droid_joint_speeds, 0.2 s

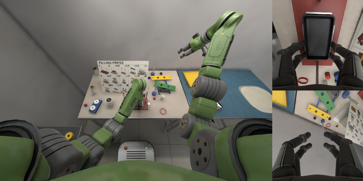R joints 23 38 64 24 156 132 -1, 680 -342 1202, 43 25 -87, -50 87 0, 35, tips 18 -26 146, 18 25 147, -18 25 147, -18 -25 147. L joints -30 6 28 77 124 143 -26, 463 -25 872, 0 -1 -100, 100 0 0, 64, tips 18 40 146, 18 -39 146, -18 -40 146, -18 40 146. Torso joints 750. Base. Camera 106 -2 1585, 56 0 -83, -1 -100 0

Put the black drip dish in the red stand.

[0.00, 0.01, -0.01, 0.00, 0.00, 0.00, 0.00, 0.72, 0.000, 0.000, 0.000, 0.000, 0.000, 0.000, 0.000, 0.000, 0.000, 0.000, 0.000, 0.000, 0.00, 0.01, -0.01, -0.01, 0.02, -0.02, 0.02, 0.61, 0.000, 0.056, 0.014, 0.000, -0.082, 0.030, 0.000, -0.082, 0.030, 0.000, 0.080, 0.030, 0.000, 0.000, 0.000, 0.00]
